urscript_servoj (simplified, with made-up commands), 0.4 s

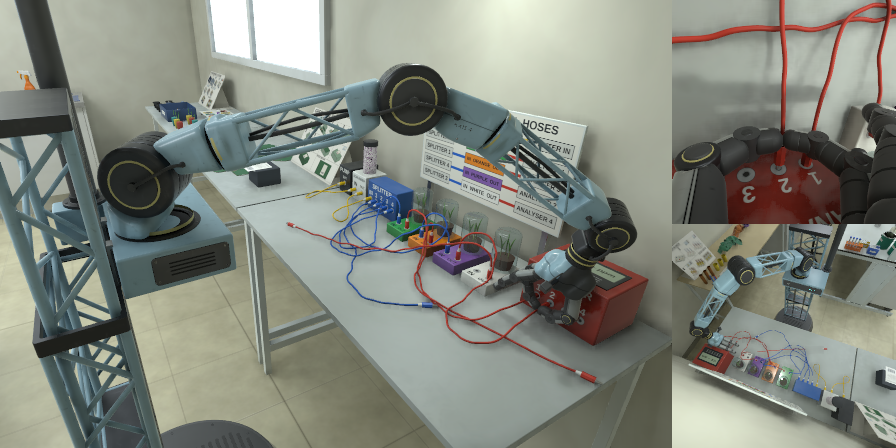R joints 30 69 -4 57 23 67 -137, 807 -374 44, 0 34 -94, -6 94 34, 0, tips 0 -13 159, 30 95 176, 0 8 161, -30 95 176. Torso joints 609. Base. Camera -22 -839 659, 46 78 -43, 86 -51 0
servoj([0.5281, 1.2033, -0.0710, 0.9922, 0.3962, 1.1661, -2.3896])
rq_move(255)
set_thumb([0.000, -0.013, 0.159])
set_index([0.030, 0.095, 0.176])
set_middle([0.000, 0.008, 0.161])
set_ring([-0.030, 0.095, 0.176])
set_torso([0.609])
set_base([0.000, 0.000, 0.0000])

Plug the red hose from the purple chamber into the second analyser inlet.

servoj([0.5268, 1.2045, -0.0685, 0.9799, 0.3979, 1.1676, -2.3874])
set_thumb([0.000, 0.000, 0.151])
set_middle([0.000, -0.012, 0.148])
set_ring([-0.030, 0.094, 0.176])
